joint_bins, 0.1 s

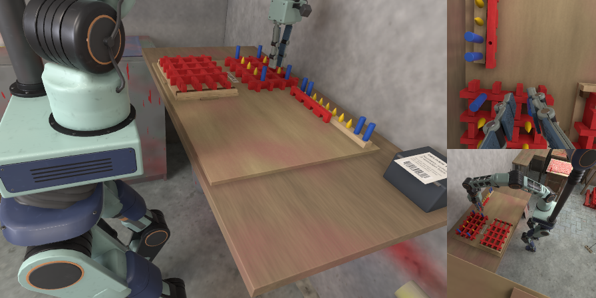R joints -47 50 -39 68 30 71 78, 585 261 982, 1 -1 -100, -94 -35 0, 22. Torso joints 362. Base. Camera 64 -506 1273, 35 73 -59, 93 -36 10

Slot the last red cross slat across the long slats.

135 135 127 114 131 135 140 41 128 128 128 128
